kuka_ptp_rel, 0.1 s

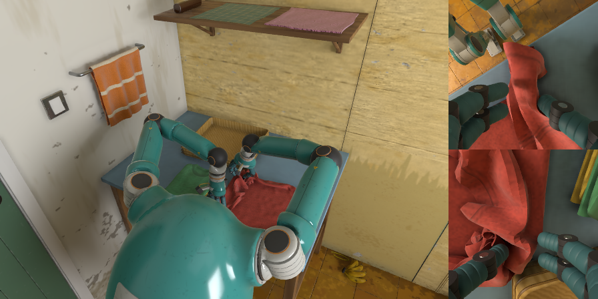R joints 131 37 -93 94 -88 55 170, 525 108 836, 20 32 -93, -15 95 29, 29, tips 0 -23 146, 12 22 147, -12 22 147. L joints 117 62 -79 137 -76 81 154, 305 101 825, -17 -1 -98, 56 82 -11, 28, tips 0 23 146, 12 -22 147, -12 -22 147. Torso joints 348. Base. Camera -355 -358 1718, 68 42 -60, 50 -87 -4

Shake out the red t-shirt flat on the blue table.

R: GRIP(34.1)
L: GRIP(34.4)
L: SET_index({index_x 0.0, index_y -1.0, index_z 0.0})
